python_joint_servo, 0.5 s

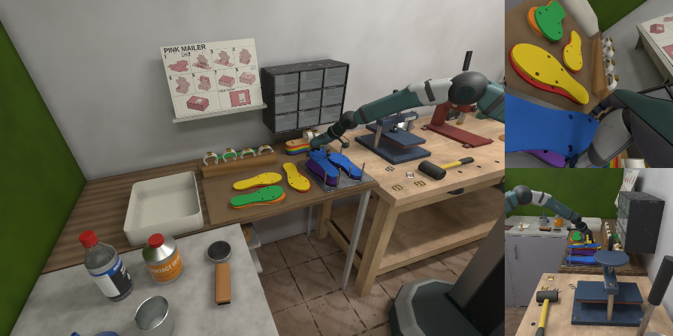R joints 50 60 62 18 -27, 542 -581 992, -14 -25 -96, 87 -49 0, 54, tips 14 -2 125, 15 88 126, 7 45 62. Torso joints 731. Base. Camera 1054 320 1581, -17 -82 -54, -97 24 -6
arm.servo_j([0.876, 1.046, 1.084, 0.312, -0.468])
arm.gripper.move(0.054)
arm.move_thumb(0.014, -0.002, 0.125)
arm.move_index(0.015, 0.088, 0.126)
arm.move_middle(0.007, 0.045, 0.062)
torso.move(0.731)
base.move(0.000, 0.000, 0.000)

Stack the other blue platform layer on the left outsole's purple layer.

arm.servo_j([0.876, 1.131, 1.060, 0.250, -0.469])
arm.gripper.move(0.038)
arm.move_thumb(0.014, 0.006, 0.126)
arm.move_index(0.016, 0.081, 0.126)
